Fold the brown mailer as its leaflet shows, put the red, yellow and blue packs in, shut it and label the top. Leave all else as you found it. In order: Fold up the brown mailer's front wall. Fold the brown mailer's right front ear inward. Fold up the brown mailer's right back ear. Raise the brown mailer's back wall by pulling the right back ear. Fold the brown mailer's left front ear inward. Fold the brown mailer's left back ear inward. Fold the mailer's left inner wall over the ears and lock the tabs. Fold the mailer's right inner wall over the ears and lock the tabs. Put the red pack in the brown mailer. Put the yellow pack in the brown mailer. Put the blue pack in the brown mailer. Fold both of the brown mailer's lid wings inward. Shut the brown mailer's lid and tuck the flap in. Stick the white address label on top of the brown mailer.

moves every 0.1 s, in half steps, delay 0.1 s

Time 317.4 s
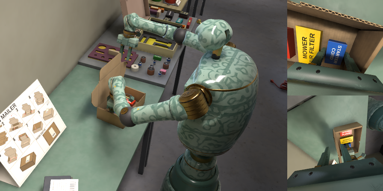C538 R502772679488595471590498456034e579736696 L496828619500600500456500410059e513766549

L500494500
L502474500
L502448500
L504420498
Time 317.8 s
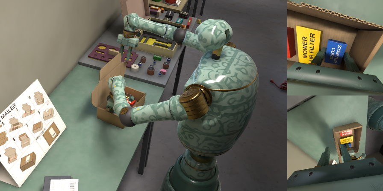C538 R502772679488595471590498456034e579736696 L497824619500600500456500410059e512764548

L503402494500502500475
L498400482502512500500
L493408473506528501500
L485422459510548503500
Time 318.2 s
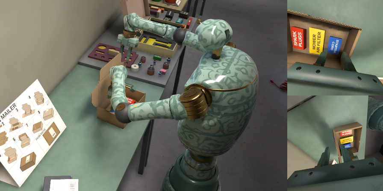C538 R502772679488595471590498456034e579736696 L496805617500600501451501413034e506755543

L482434454512562503500
L480438450514568502500e488494435
L480440450514570502500e493498438
L480442450515572504500e495496442
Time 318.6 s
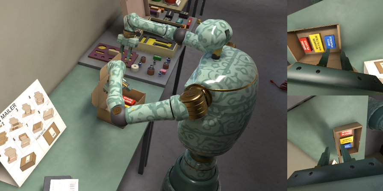C538 R502772679488595471590498456034e579736696 L493791607500599512419506442034e503753529

L480442452515572504500e496490448
L475440459515570504500e497488460
L468438472515570504500e496486480
L457442495515570504500e493484511
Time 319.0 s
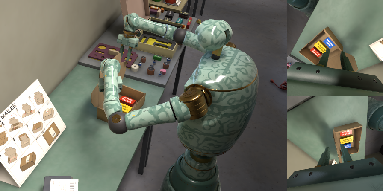C538 R502772679488595471590498456034e579736696 L488779598505598521401507490034e502751521

L450450520515568504500e491482541
L442464539512560503500e494482567
L439478548510548503500e498484581
L445500545506528503500
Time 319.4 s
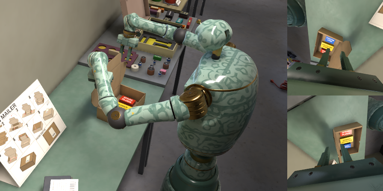C538 R502772679488595472590498456034e579736696 L477770603514595526407504536034e501747533

L456516537
L476514521500502502500
L493506507
hold
